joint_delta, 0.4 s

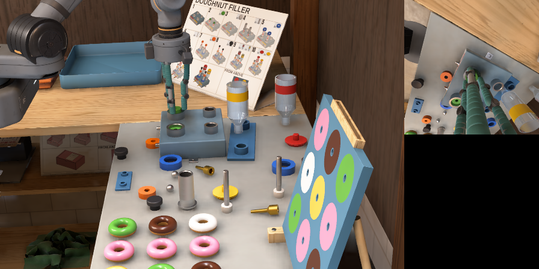R joints 13 -55 43 101 -11 42 -129, 501 220 85, 0 0 -100, 35 94 0, 31. Torso joints 803. Camera 553 -1496 764, 1 91 -41, 100 -3 -4

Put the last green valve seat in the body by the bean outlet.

R498503502496503507488512
